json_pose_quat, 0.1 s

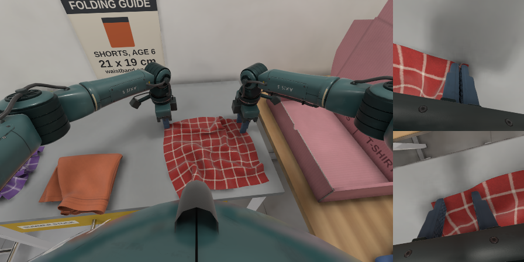R 572 -165 794, 1 -1 -100, -99 -10 -1, 40. L 576 111 793, 0 -1 -100, 99 17 0, 2. Base. Head 0 50. Camera 105 0 1313, 64 0 -76, 0 -100 0
{"right": {"position": [0.572, -0.165, 0.794], "rotation": [0.001, -0.743, 0.669, -0.006], "gripper": 0.040}, "left": {"position": [0.576, 0.111, 0.793], "rotation": [0.002, 0.645, 0.764, -0.002], "gripper": 0.002}, "base": [0.000, 0.000, 0.000], "head": [0.000, 0.871]}

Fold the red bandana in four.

{"right": {"position": [0.574, -0.165, 0.801], "gripper": 0.034}, "left": {"position": [0.576, 0.112, 0.789], "rotation": [0.000, 0.644, 0.765, -0.003], "gripper": 0.004}}
